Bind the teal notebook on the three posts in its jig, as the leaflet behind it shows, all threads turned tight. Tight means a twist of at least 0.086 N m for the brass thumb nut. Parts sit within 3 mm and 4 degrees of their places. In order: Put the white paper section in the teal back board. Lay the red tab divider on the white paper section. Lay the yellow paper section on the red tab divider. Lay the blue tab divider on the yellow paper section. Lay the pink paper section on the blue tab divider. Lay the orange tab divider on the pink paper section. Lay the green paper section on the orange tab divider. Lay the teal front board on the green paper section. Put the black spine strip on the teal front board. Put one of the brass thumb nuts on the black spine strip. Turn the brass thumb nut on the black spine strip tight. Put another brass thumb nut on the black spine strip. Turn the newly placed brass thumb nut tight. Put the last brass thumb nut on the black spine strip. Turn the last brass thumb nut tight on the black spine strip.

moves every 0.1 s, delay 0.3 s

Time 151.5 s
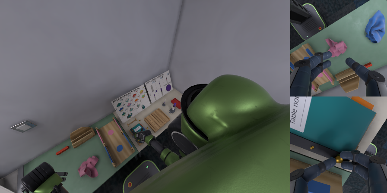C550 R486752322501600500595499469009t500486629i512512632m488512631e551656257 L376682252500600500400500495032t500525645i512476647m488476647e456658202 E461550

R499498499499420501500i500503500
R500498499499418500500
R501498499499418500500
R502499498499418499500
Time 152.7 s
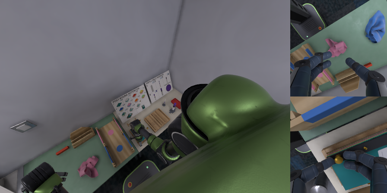C550 R487752321498600501446498584018t500482629i512518631m488517631e532658280 L377682251500600500400500495032t500525645i512476647m488476647e456658201 E461550

R501499500500418499500
R501499500501418499500
R501499500501418500500
R501499500501418500500
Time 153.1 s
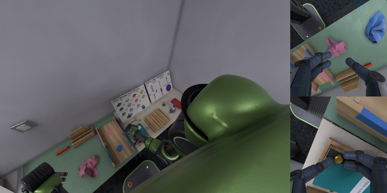C550 R487752321499600500401499510018t500482629i512518631m488517631e534659277 L377682251500600500400500495032t500525645i512476647m488476647e456658202 E461550

R501499500501418500500
R501499500501418500500
R501499499501419500500t500502500i500498500m500498500
R500499499502426501500t500505500i500494500m500495500
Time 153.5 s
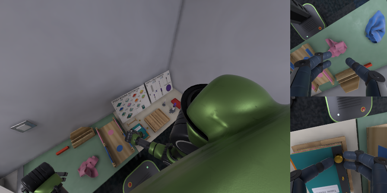C550 R487752322500600499430499429018t500482629i512518631m488517631e544658271 L377682252500600500400500495032t500525645i512476647m488476647e456658202 E461550

R500500499502436502500m500495500
R500500499501444502500t500505500i500494499m500495499
R500500500501455502500t500499500i500494500m500495500
R500500500501471502500t500499500i500494500m500495500
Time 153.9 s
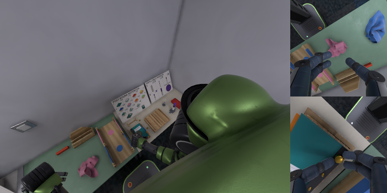C550 R487752322502600499508499400012t500485629i512514631m488514631e554656264 L376682252500600500400500495032t500525645i512476647m488476647e456658202 E461550

R500500500501485502500t500502499i500499499m500499500
Rt500506497i500498497m500499498
Rt500507496i500497496m500498497
Rt500506497m500496497
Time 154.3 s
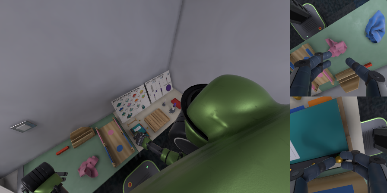C550 R487752322501600500552500415009t500485630i512510632m488511631e556655260 L376682252500600500400500495032t500525645i512476647m488476647e456658202 E461550

R500500500i500495497
R500500500500501500500t500503499i500494497
R501500499499512500500
R501500499499526500500
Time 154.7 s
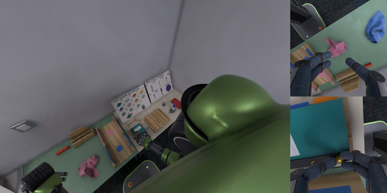C550 R486752322500600500554500416007t500488628i512512631m488512631e556655260 L376682252500600500400500495032t500525645i512476647m488476647e456658202 E461550

R501500500500539500500
R501500500500550500500t500501500i500496497m500497498
R501500500501562500500
R501500500501572500500
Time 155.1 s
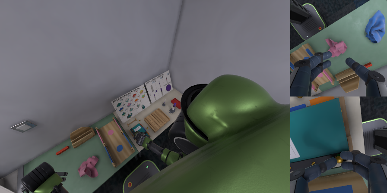C550 R487752322500600499542499409006t500488628i512511631m488512631e556656262 L376682252500600500400500495032t500525645i512476647m488476647e456658202 E461550

R501500500501578500500
R501500500500581499500
R501500500499582499500
R501500500499582499500
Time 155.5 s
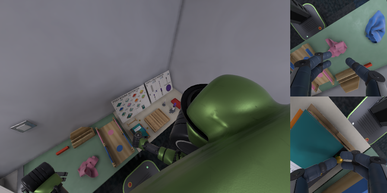C550 R487752322499600500477499403007t500488628i512511631m488512631e549658268 L376682252500600500400500495032t500525645i512476647m488476647e456658202 E461550

R501500499499582499500
R501500499499582499500
R501500499499582499500
R501500499498582499500
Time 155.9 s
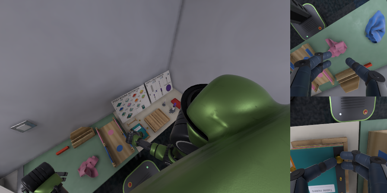C550 R487752322499600501410499456007t500488628i512512631m488512630e538659275 L377682252500600500400500495032t500525645i512476647m488476647e456658202 E461550

R500500499498582500500
R500500499498582500500
R500500499499582500500
R500500499499582501500
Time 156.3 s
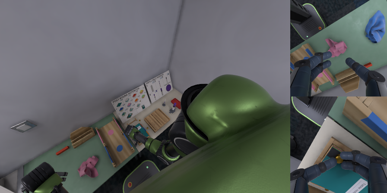C550 R487752321500600501409499542007t500488628i512511631m488512630e531658280 L377682252500600500400500495032t500525645i512476647m488476647e456658202 E461550

R500500499499582501500
R500500500499582501500
R500500500499582501500
R500500500499583501500
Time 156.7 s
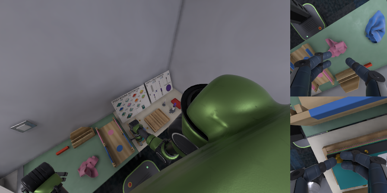C550 R487752321500600501474499597007t500488628i512511631m488512630e534659278 L377682252500600500400500495032t500525645i512476647m488476647e456658202 E461550

R500500500500583502500
R500500500500583502500t500501501m500496497
R500500500500583502500
R500501499500578501500
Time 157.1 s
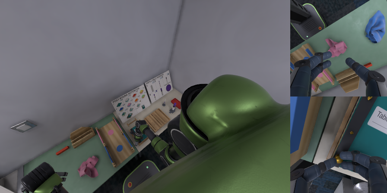C550 R487752321501600500558499581007t500487628i512511630m488512630e540658269 L376682252500600500400500495032t500525645i512476647m488476647e456658202 E461550

R500501499500569501500
R501500499501560501500i500501500m500493497
R500500499501550502500m500495497
R500500499502535502500i500501500m500498499
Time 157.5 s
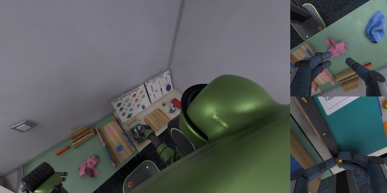C550 R486752322502600499600498508005t500488628i512507629m488513630e548657259 L376682252500600500400500495032t500525645i512476647m488476647e456658202 E461550

Rt500499500i500502500m500501500
R500500499501508501500t500497500i500504500m500502500
Rt500496500i500505501m500503500
Rt500495500i500506501m500504500
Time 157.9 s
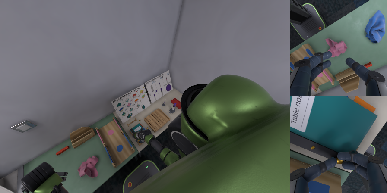C550 R486752322501600500591499458005t500488628i512507629m488514631e552656257 L376682252500600500400500495032t500525645i512476647m488476647e456658202 E461550

Rt500497500i500506501m500502500
Ri500506501
R501499499500497500500i500506501
R501499499500484500500t500499501i500504501
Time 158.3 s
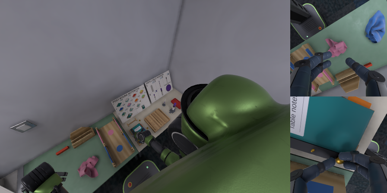C550 R486752322500600500589500454013t500483628i512510628m488518631e553656257 L376682252500600500400500495032t500525645i512476647m488476647e456658202 E461550

R500499499500469500500
R499499499500457500500t500499501
R499499500500445501500t500499500i500501501
R499499500500434501500t500499500
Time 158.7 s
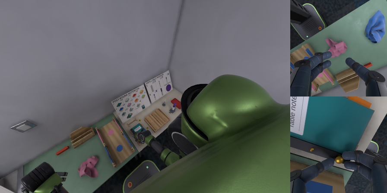C550 R487752321501600500592499461018t500482629i512517630m488518631e552656257 L376682252500600500400500495032t500525645i512476647m488476647e456658202 E461550

R500498500500425501500
R500498499500420501500
R501498499499419501500
R501499499499419500500
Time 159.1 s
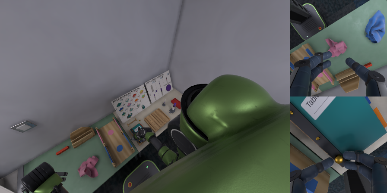C550 R487752321501600500598499520020t500481629i512517631m488518631e545657262 L376682252500600500400500495032t500525645i512476647m488476647e456658202 E461550

R501499499499419499500
R502499499499418499500
R502499499499418498500
R502499499500418498500
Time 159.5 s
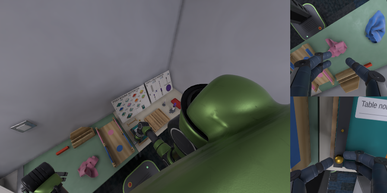C550 R486752321499600501547499588020t500481629i512518631m488518631e538659273 L376682252500600500400500495032t500525645i512476647m488476647e456658202 E461550

R501499500500419498500
R501499500500419499500
R501499500500419499500
R502499499500419499500
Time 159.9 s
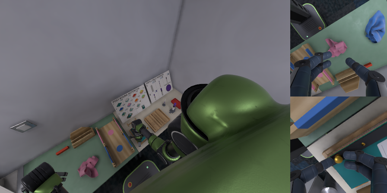C550 R487752321499600501461499592020t500481629i512518631m488518631e533658279 L377682251500600500400500495032t500525645i512476647m488476647e456658201 E461550

R501499499501419499500
R501499499501419499500
R501499500501418499500
R501499500501418499500
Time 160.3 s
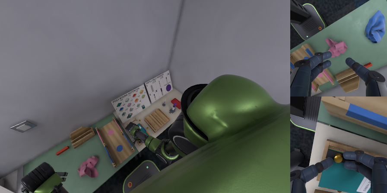C550 R487752321499600500404499529020t500481629i512518631m488518631e533659278 L377682251500600500400500495032t500525645i512476647m488476647e456658201 E461550

R501499500501418499500
R501499500501419500500
R501499500501419500500
R500499499501419501500
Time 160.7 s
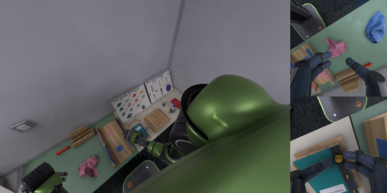C550 R487752322499600499417499444020t500481629i512518631m488518631e542659272 L377682252500600500400500495032t500525645i512476647m488476647e456658202 E461550

R500499499501427501500
R500499499501437502500
R500499499501446502500
R500499500501457502500
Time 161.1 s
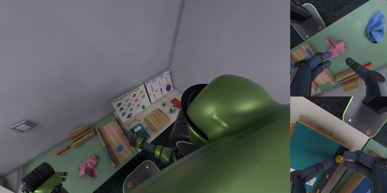C550 R487752322501600499491499400020t500481629i512518631m488518631e553657266 L376682252500600500400500495032t500525645i512476647m488476647e456658202 E461550

R500499501501472502500
hold
hold
hold
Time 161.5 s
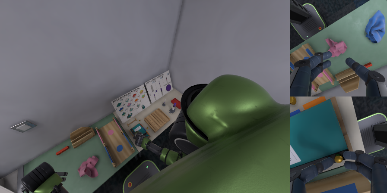C550 R486752321501600499548499412020t500481629i512518631m488518631e556656261 L376682252500600500400500495032t500525645i512476647m488476647e456658202 E461550

hold
R500502500
R500504500t500504500i500496500m500496500
R500504500501501501500t500505500i500495500m500495500
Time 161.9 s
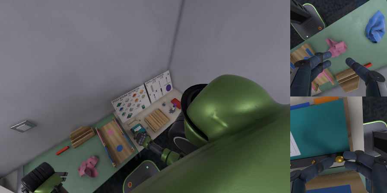C550 R486752322500600500554500416020t500481629i512518631m488518631e556655260 L376682252500600500400500495032t500525645i512476647m488476647e456658202 E461550

Rt500505500i500495500m500495500
Rt500505500i500495500m500495500
R501500499500500500500t500505500i500499500m500499500
Rt500502498i500498498m500497498
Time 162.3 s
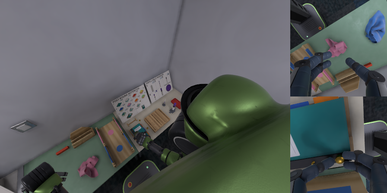C550 R486753322500600500554500416012t500485629i512514631m488515631e556655260 L376682252500600500400500495032t500525645i512476647m488476647e456658202 E461550

Rt500507495i500493496m500493496
Rt500512490i500489493m500489493
R501500499500502500500t500514490i500488493m500488493
R501500499500514500500t500513492
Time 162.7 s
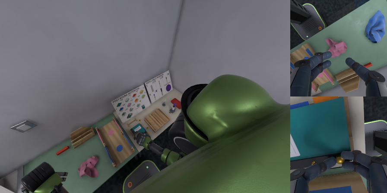C550 R486753322499600500554501416009t500487629i512513631m488513631e556655260 L376682252500600500400500495032t500525645i512476647m488476647e456658202 E461550

R501501499500528500500t500509497m500487493
R501500499500540500500t500509496i500487492m500487492
R501501500500546500500
R501501500500549500500
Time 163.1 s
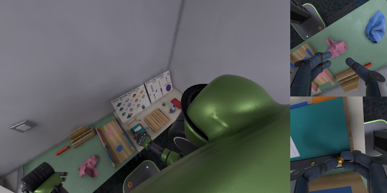C550 R486753322500600500548500412006t500490625i512513631m488513631e556656261 L376682252500600500400500495032t500525645i512476647m488476647e456658202 E461550

R501501500500549500500
R501501499500549500500
R501501499500549500500t500508497
R501501499500549500500
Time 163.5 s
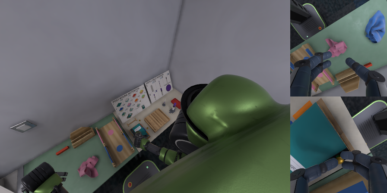C550 R487753322499600500502500400005t500490625i512512631m488513631e552657266 L376682252500600500400500495032t500525645i512476647m488476647e456658202 E461550

R500501499500547500500
R500501499500535499500
Rt500508498m500486490
hold
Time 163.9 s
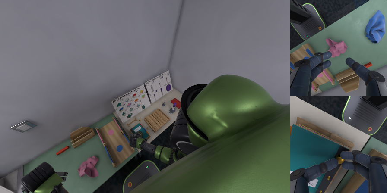C550 R487753322499600501452500412005t500490625i512512631m488513631e546658270 L376682252500600500400500495032t500525645i512476647m488476647e456658202 E461550

hold
hold
hold
Rt500503499i500494495m500492495
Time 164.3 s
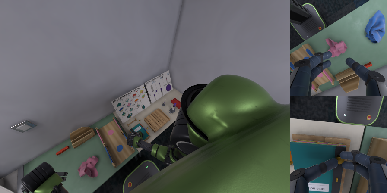C550 R487753322500600501433501425005t500490626i512511631m488514631e543658272 L376682252500600500400500495032t500525645i512476647m488476647e456658202 E461550

Rt500499500i500500499m500499500
Rt500498500i500502500m500501500
Rt500497500i500503500m500503500
R500501500t500496501i500505500m500505500
Rt500496501i500504500m500505500
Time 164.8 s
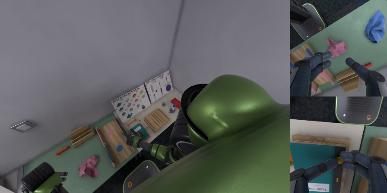C550 R487753322500600501433501426006t500490625i512512631m488514631e543658272 L376682252500600500400500495032t500525645i512476647m488476647e456658202 E461550

Rt500496501m500503500
Rt500497501
R500498500500491501500t500499500
R500496500500473501500t500501500
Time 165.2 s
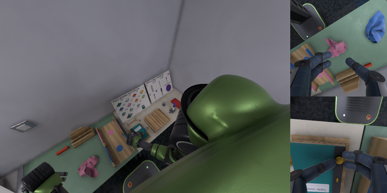C550 R487753321500600501433501426015t500485625i512516631m488519631e543658272 L377682252500600500400500495032t500525645i512476647m488476647e456658202 E461550

R501495499500456500500t500500501i500502500
R501496499500446500500t500498503
R501497499501442500500t500497503
R500499500501440500500m500499499
